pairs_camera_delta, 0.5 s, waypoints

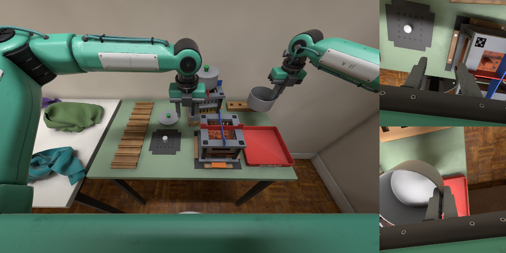R 373 -135 608, 0 64 77, 100 1 0, 4. L -8 -47 519, 0 63 77, 100 1 -1, 52. Base. Head 0 50. Camera 575, 0 -64 -77

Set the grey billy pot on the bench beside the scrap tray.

R: position x=+41 y=+41 z=+101 rotation rx=+0.5 ry=+0.1 rz=-0.1 grip=-4 | L: position x=+65 y=+34 z=-41 rotation rx=-0.5 ry=-0.1 rz=+0.2 | base forward=+0 left=+0 turn_left=+0.0
